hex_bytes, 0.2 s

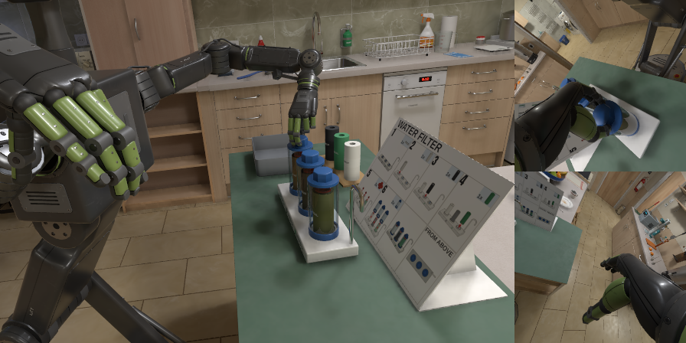R -178 133 310, 0 100 0, 98 0 -19, 96, tips 15 -12 123, 21 106 124, 4 106 125, -13 107 122, -28 104 102. L 91 384 1032, 1 100 0, 37 -1 93, 39, tips 14 -19 124, 24 -73 125, 6 -73 125, -10 -40 61, -21 -40 55. Base. Camera 595, -4 42 91, 100 9 0

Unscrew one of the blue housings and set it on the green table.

8008008008008008000008008008008008008008008008008008008008008008007FE8097FE80580C317BDA8008008008008008008008008008028017DF7F88017ED800800800
